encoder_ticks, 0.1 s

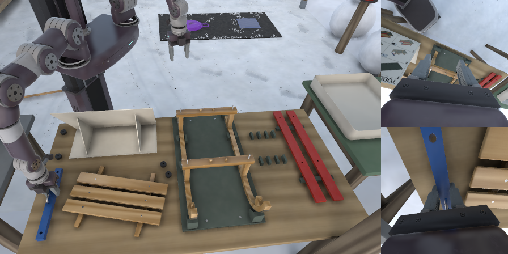R joints 80 93 -15 94 0 8 -22, 126 -577 42, 0 0 -100, 86 51 0, 27. L joints -9 -5 54 96 0 34 -36, 373 135 351, 1 0 -100, 72 69 1, 64. Torso joints 878. Base. Camera 813 -803 994, -24 63 -74, 92 40 3
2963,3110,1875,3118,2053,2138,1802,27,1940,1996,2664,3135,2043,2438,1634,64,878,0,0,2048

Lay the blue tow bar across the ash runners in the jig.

2940,3016,1879,3199,2049,2147,1792,17,1941,1996,2664,3135,2044,2438,1633,64,878,0,0,2048
